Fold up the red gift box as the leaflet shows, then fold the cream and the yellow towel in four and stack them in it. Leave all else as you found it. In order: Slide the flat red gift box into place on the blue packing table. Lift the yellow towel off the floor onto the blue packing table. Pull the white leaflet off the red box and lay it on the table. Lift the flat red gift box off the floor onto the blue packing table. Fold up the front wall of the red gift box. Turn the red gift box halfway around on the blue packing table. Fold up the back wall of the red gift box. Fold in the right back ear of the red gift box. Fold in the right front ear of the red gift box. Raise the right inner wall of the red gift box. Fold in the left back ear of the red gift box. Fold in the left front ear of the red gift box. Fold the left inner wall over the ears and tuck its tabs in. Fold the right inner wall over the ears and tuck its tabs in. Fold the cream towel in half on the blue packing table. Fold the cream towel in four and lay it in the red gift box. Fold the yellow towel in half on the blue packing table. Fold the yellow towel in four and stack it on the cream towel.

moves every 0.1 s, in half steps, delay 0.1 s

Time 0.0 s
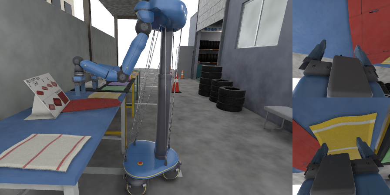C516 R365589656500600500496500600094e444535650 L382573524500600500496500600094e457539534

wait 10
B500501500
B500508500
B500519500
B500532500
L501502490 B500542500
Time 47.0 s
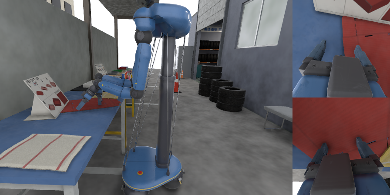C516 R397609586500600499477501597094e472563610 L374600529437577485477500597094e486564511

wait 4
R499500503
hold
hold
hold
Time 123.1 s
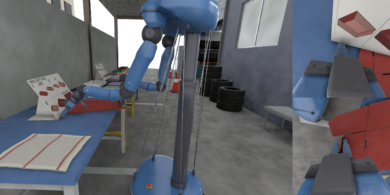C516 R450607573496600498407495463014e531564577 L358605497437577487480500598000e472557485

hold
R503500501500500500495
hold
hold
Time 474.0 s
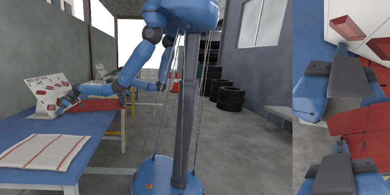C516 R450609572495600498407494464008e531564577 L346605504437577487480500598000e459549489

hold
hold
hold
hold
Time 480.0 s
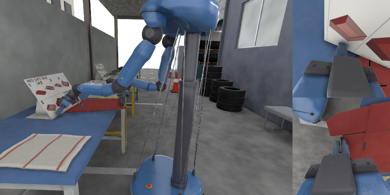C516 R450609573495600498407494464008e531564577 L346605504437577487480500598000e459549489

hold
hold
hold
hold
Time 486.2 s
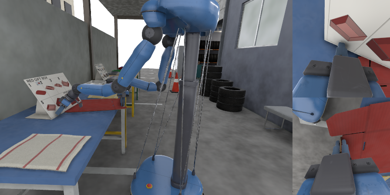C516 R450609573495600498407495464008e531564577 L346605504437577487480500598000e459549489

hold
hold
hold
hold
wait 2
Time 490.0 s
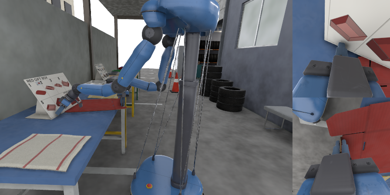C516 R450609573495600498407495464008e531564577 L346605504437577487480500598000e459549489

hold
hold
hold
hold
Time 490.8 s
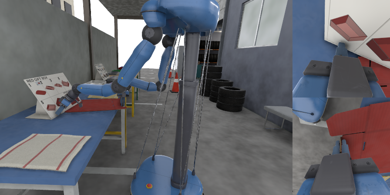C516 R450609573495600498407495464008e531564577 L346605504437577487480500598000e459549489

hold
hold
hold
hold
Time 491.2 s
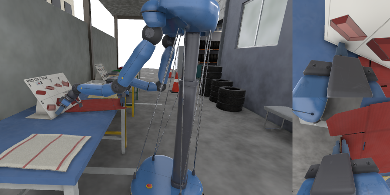C516 R450609573495600498407495464008e531564577 L346605504437577487480500598000e459549489

hold
hold
hold
hold
hold
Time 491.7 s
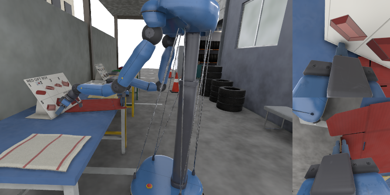C516 R450609573495600498407495464008e531564577 L346605504437577487480500598000e459549489

hold
hold
hold
hold
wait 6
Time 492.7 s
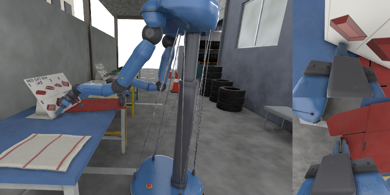C516 R450609573495600498407495464008e531564577 L346605504437577487480500598000e459549489

hold
hold
hold
hold
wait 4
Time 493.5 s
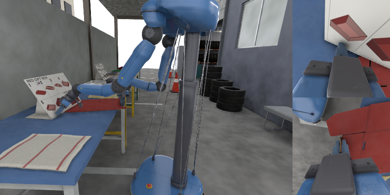C516 R450609573495600498407495464008e531564577 L346605504437577487480500598000e459549489

hold
hold
hold
hold
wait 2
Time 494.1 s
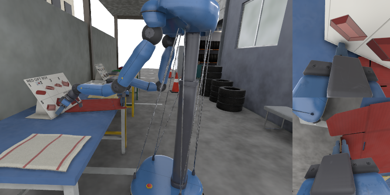C516 R450609573495600498407495464008e531564577 L346605504437577487480500598000e459549489

hold
hold
hold
hold
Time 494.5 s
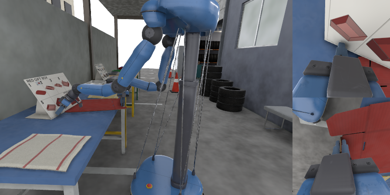C516 R450609573495600498407495464008e531564577 L346605504437577487480500598000e459549489

hold
hold
hold
hold
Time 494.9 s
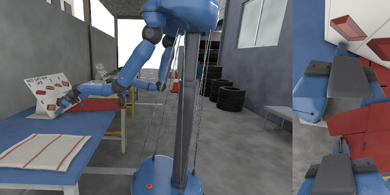C516 R450609573495600498407495464008e531564577 L346605504437577487480500598000e459549489

hold
hold
hold
hold
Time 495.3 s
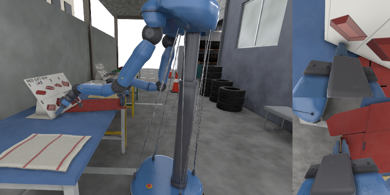C516 R450609573495600498407495464008e531564577 L346605504437577487480500598000e459549489

hold
hold
hold
hold
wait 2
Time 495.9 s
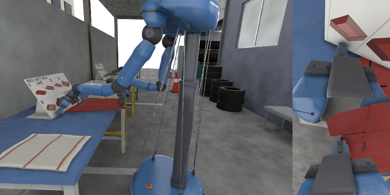C516 R450609573495600498407495464008e531564577 L346605504437577487480500598000e459549489

hold
hold
hold
hold
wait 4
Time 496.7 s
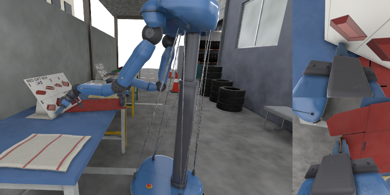C516 R450609573495600498407495464008e531564577 L346605504437577487480500598000e459549489

hold
hold
hold
hold
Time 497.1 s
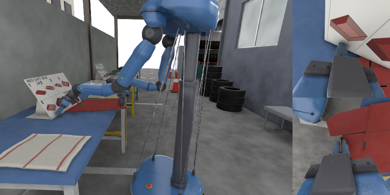C516 R450609573495600498407495464008e531564577 L346605504437577487480500598000e459549489

hold
hold
hold
hold
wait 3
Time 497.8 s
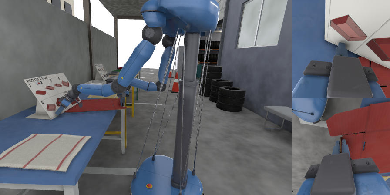C516 R450609573495600498407495464008e531564577 L346605504437577487480500598000e459549489

hold
hold
hold
hold
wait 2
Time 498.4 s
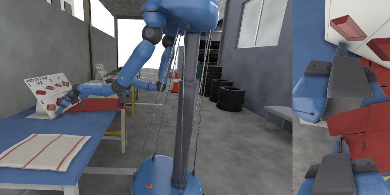C516 R450609573495600498407495464008e531564577 L346605504437577487480500598000e459549489

hold
hold
hold
hold
hold
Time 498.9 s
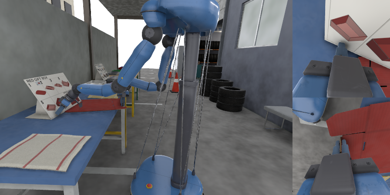C516 R450609573495600498407495464008e531564577 L346605504437577487480500598000e459549489

hold
hold
hold
hold
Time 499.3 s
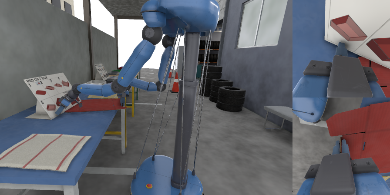C516 R450609573495600498407495464008e531564577 L346605504437577487480500598000e459549489

hold
hold
hold
hold
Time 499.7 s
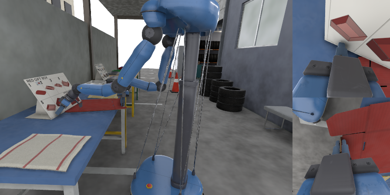C516 R450609573495600498407495464008e531564577 L346605504437577487480500598000e459549489

hold
hold
hold
hold
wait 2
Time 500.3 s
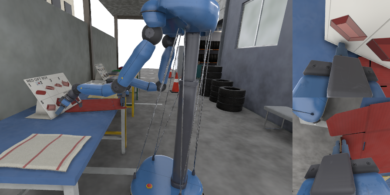C516 R450609573495600498407495464008e531564577 L346605504437577487480500598000e459549489

hold
hold
hold
hold
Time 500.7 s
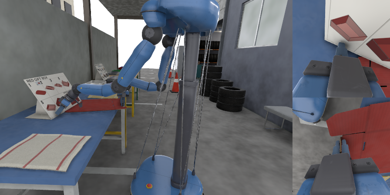C516 R450609573495600498407495464008e531564577 L346605504437577487480500598000e459549489

hold
hold
hold
hold
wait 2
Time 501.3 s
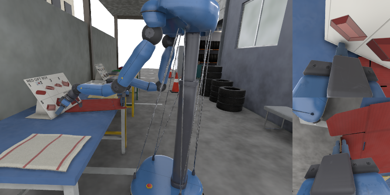C516 R450609573495600498407495464008e531564577 L346605504437577487480500598000e459549489

hold
hold
hold
hold
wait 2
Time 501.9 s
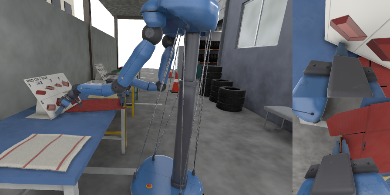C516 R450609573495600498407495464008e531564577 L346605504437577487480500598000e459549489

hold
hold
hold
hold
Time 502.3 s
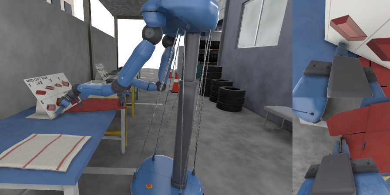C516 R450609573495600498407495464008e531564577 L346605504437577487480500598000e459549490

hold
hold
hold
hold
hold
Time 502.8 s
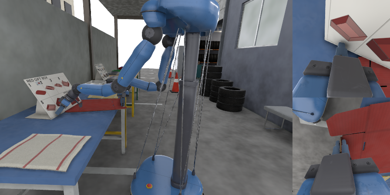C516 R450609573495600498407495464008e531564577 L346605504437577487480500598000e459549490

hold
hold
hold
hold
hold
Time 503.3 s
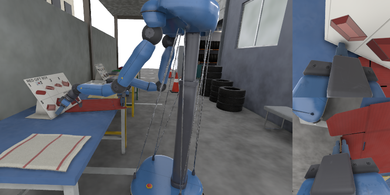C516 R450609573495600498407495464008e531564577 L346605504437577487480500598000e459549490

hold
hold
hold
hold
hold
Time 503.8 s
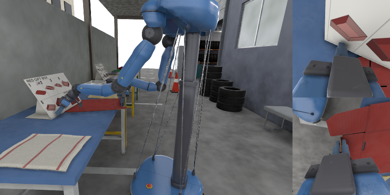C516 R450609573495600498407495464008e531564577 L346605504437577487480500598000e459549490

hold
hold
hold
hold
hold
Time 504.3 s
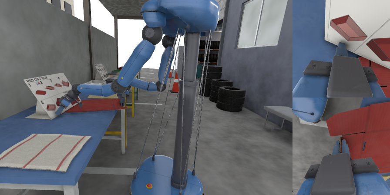C516 R450609573495600498407495464008e531564577 L345605504437577487480500598000e459549490

hold
hold
hold
hold
hold
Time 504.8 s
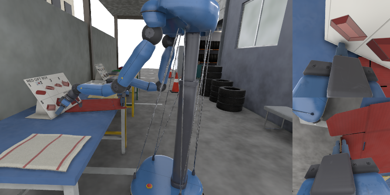C516 R450609573495600498407495464008e531564577 L345605504437577487480500598000e459549490

hold
hold
hold
hold
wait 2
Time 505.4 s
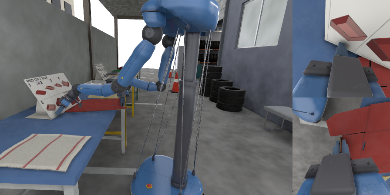C516 R450609573495600498407495464008e531564577 L345605504437577487480500598000e459549490

hold
hold
hold
hold
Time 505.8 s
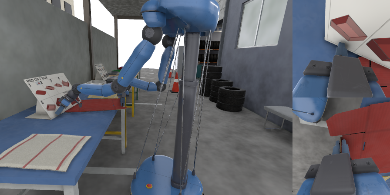C516 R450609573495600498407495464008e531564577 L345605504437577487480500598000e459549490

hold
hold
hold
hold
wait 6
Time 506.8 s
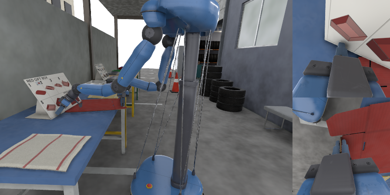C516 R450609573495600498407495464008e531564577 L345605504437577487480500598000e459549490

hold
hold
hold
hold
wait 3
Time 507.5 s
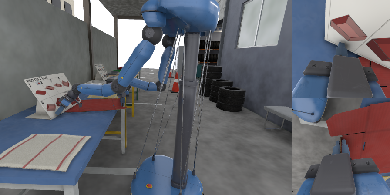C516 R450609573495600498407495464008e531564577 L345605504437577487480500598000e459549490

hold
hold
hold
hold
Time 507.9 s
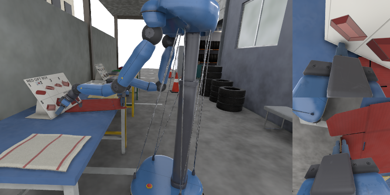C516 R450609573495600498407495464008e531564577 L345605504437577487480500598000e459549490

hold
hold
hold
hold
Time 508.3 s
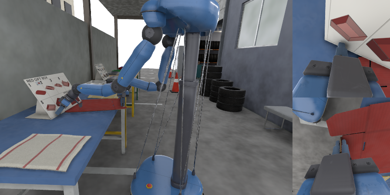C516 R450609573495600498407495464008e531564577 L345605504437577487480500598000e459549490

hold
hold
hold
hold
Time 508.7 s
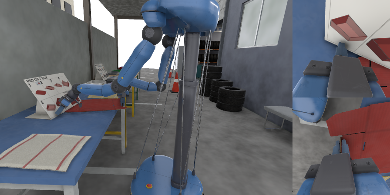C516 R450609573495600498407495464008e531564577 L345605504437577487480500598000e459549490

hold
hold
hold
hold
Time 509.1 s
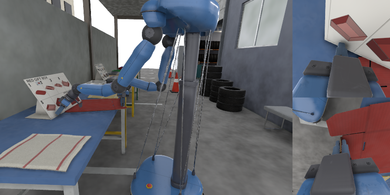C516 R450609573495600498407495464008e531564577 L345605504437577487480500598000e459549490

hold
hold
hold
hold
hold
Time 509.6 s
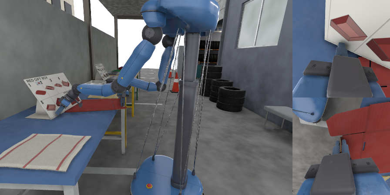C516 R450609573495600498407495464008e531564577 L345605504437577487480500598000e459549490

hold
hold
hold
hold
hold
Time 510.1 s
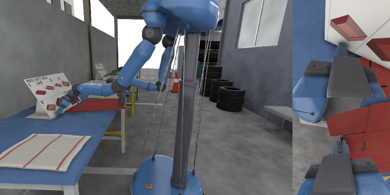C516 R450609573495600498407495464008e531564577 L345605504437577487480500598000e459549490

hold
hold
hold
hold
hold
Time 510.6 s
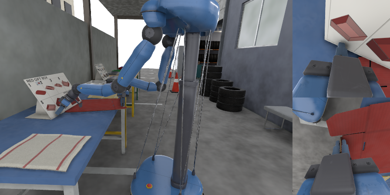C516 R450609573495600498407495464008e531564577 L345605504437577487480500598000e459549490

hold
hold
hold
hold
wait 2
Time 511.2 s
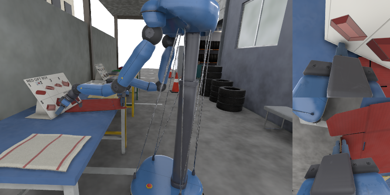C516 R450609573495600498407495464008e531564577 L345605504437577487480500598000e459549490

hold
hold
hold
hold
hold
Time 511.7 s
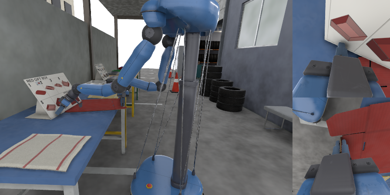C516 R450609573495600498407495464008e531564577 L345605504437577487480500598000e459549490

hold
hold
hold
hold
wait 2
